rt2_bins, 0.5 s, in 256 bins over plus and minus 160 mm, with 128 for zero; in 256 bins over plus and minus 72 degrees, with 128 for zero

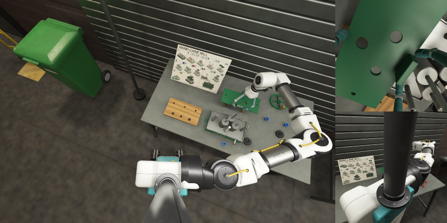R 484 -509 180, -1 0 -100, -94 34 1, 108, tips 0 -86 199, 31 37 201, -29 37 201. Base. Camera 35 -13 1145, 36 2 -93, 3 -100 -1

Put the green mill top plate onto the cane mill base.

0 114 142 157 128 128 128 120 128 128 128 128 128 128 128 128 128 128 128 128
